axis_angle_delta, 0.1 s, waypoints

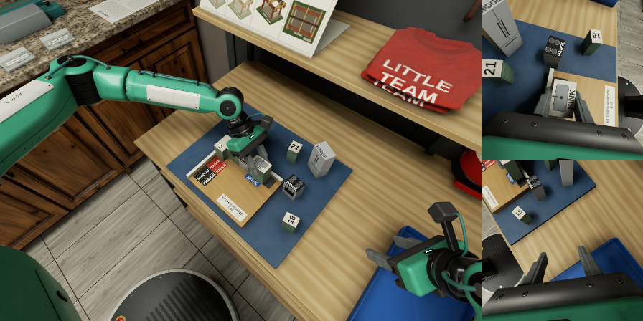R 602 -286 175, 19 41 -89, 91 -42 0, 58. L 616 63 91, -6 -58 -81, -100 -2 8, 37. Base. Camera 344 -157 691, 35 39 -85, 69 -72 -5

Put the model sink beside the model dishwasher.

right position: 0.0 0.0 0.0
left position: 0.5 0.6 -0.1; rotation: -0.80 0.41 0.45 0.1; gripper: 2.7
base: 0.0 0.0 0.0
